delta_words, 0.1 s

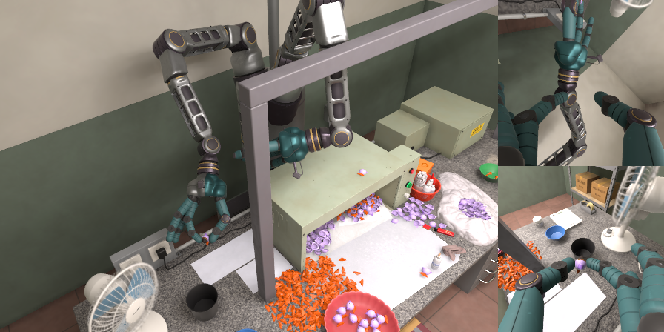R -236 1056 887, -5 58 -81, -100 1 7, 24, tips 0 -28 231, 37 124 232, 0 24 234, -37 125 232. L -74 823 1060, -97 25 5, -22 -70 -68, 60, tips 0 46 232, 37 -164 207, 0 -43 235, -37 -164 207. Camera 1293, -4 63 77, 100 7 0

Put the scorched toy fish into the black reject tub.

R left 3 down 38 near 35 tipnear 6 cw 3 close 15t500511496i500500500m500482493r500500500 L right 0 tipaway 0 open 1t500500500i500500500m500500500r500500500
